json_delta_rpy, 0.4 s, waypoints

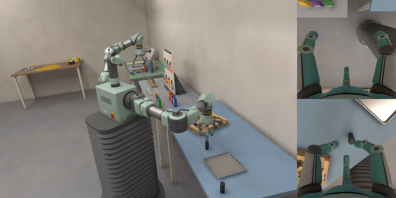R 293 -550 910, 0 0 -100, -91 41 0, 45, tips 0 -31 147, 27 15 147, -26 15 146. L 501 315 1216, 0 0 -100, 0 -100 0, 142, tips 0 82 147, 71 -41 147, -71 -41 147. Base. Camera -664 -1255 1648, 56 74 -37, 76 -64 -11

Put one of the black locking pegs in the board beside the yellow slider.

{"right": {"position": {"x": -14.6, "y": -9.5, "z": -5.2}, "rotation": {"roll": -0.5, "pitch": 0.1, "yaw": 3.3}, "thumb": {"thumb_x": 0.0, "thumb_y": -0.1, "thumb_z": 0.0}, "index": {"index_x": -0.2, "index_y": 0.5, "index_z": -0.1}, "middle": {"middle_x": -0.2, "middle_y": 0.0, "middle_z": -0.1}}, "left": {"position": {"x": 0.9, "y": 0.3, "z": -0.5}}}
